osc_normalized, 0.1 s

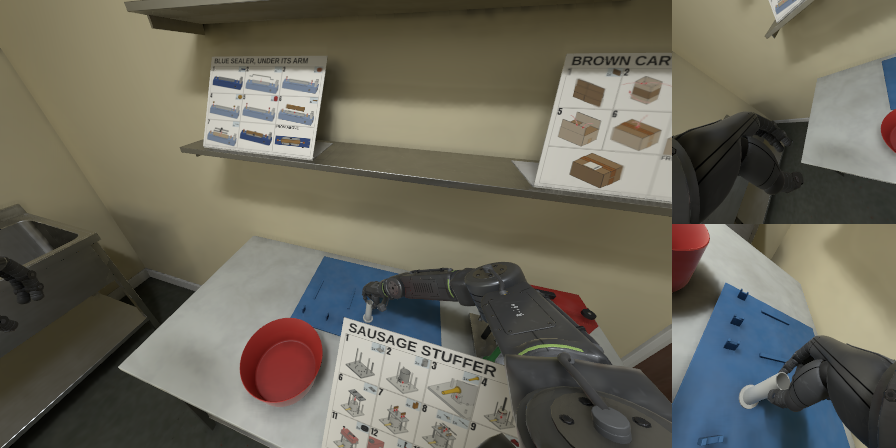R 557 -379 103, 0 0 -100, 96 27 0, 10, tips 13 23 105, 13 56 106, 5 37 62, -8 34 55, -18 32 50. L 492 269 552, -1 0 -100, -100 0 1, 36, tips 13 -15 104, 20 -64 106, 5 -64 105, -8 -34 55, -18 -33 50. Base. Head -25 35. Camera 134 -38 826, 74 -35 -57, -43 -90 0

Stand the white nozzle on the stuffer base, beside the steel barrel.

[0.000, 0.000, 0.000, 0.000, 0.000, 0.000, 1.00, 0.006, 0.037, -0.006, 0.012, -0.039, -0.005, 0.000, 0.001, -0.020, 0.000, 0.000, -0.013, -0.001, 0.006, -0.013, 0.000, 0.000, 0.000, 0.000, 0.000, 0.000, 0.09, 0.000, 0.000, 0.000, 0.000, 0.000, 0.000, 0.000, 0.000, 0.000, 0.000, 0.000, 0.000, 0.000, 0.000, 0.000, 0.000, 0.000, 0.000, 0.000, 0.000]
